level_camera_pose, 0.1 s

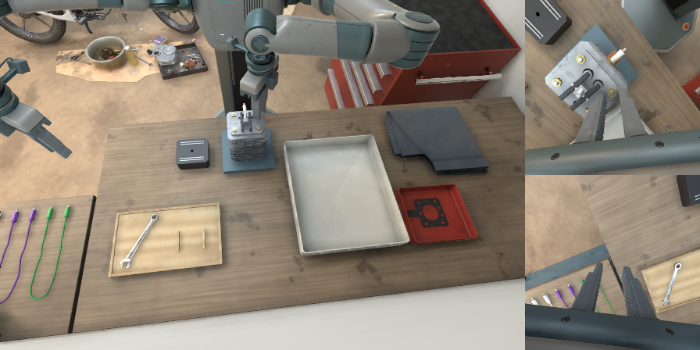R -513 586 355, 0 100 0, 91 0 -41, 33. L 3 628 521, 0 100 0, 45 0 89, 22. Base. Camera 813, 2 90 44, 100 -2 0
R372647339500600500591500459033 L501657380500600500545500589022 B500500500

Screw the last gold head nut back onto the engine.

L501657381500600500486500599024
